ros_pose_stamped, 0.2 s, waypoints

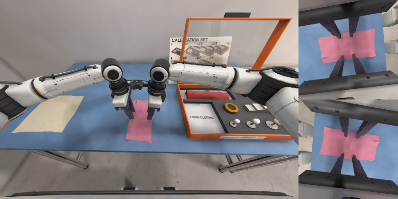R 440 -3 40, 0 13 -99, 100 -2 0, 34. L 444 90 40, 0 -13 -99, -100 3 0, 34. Base. Head 0 48. Camera 149 0 476, 67 0 -74, 0 -100 0
right_pose: {position: {x: 0.4404, y: -0.0027, z: 0.0399}, orientation: {x: -0.713, y: -0.698, z: -0.048, w: 0.046}}
right_gripper: {position: 0.0338}
left_pose: {position: {x: 0.4440, y: 0.0903, z: 0.0398}, orientation: {x: 0.697, y: -0.715, z: 0.046, w: 0.045}}
left_gripper: {position: 0.0338}
base: {forward: 0.0000, left: 0.0000, turn_left: 0.000}
head: {pan: -0.001, tilt: 0.836}

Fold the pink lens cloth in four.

right_pose: {position: {x: 0.4408, y: -0.0011, z: 0.0316}, orientation: {x: -0.711, y: -0.700, z: -0.049, w: 0.046}}
left_pose: {position: {x: 0.4436, y: 0.0872, z: 0.0315}, orientation: {x: 0.698, y: -0.713, z: 0.046, w: 0.045}}
